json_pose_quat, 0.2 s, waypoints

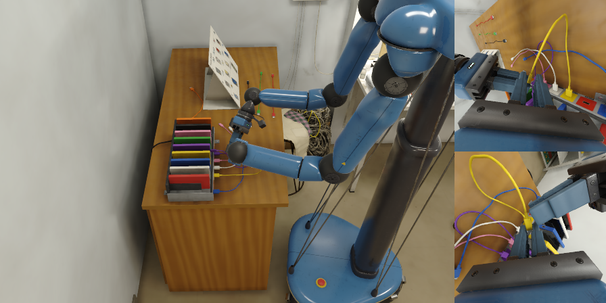R 531 -53 881, 28 66 -70, 23 66 72, 11. L 503 -21 891, 11 -73 -67, 23 68 -70, 18. Base. Camera 342 1067 1915, 13 -72 -68, -99 -17 -1
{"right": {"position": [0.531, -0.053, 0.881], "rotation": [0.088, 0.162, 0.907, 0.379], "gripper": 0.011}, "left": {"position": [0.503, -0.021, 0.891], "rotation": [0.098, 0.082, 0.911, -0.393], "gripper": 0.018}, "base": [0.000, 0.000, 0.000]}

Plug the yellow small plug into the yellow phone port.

{"right": {"position": [0.531, -0.052, 0.881], "gripper": 0.000}, "left": {"position": [0.504, -0.029, 0.882], "rotation": [0.099, 0.082, 0.911, -0.392]}}
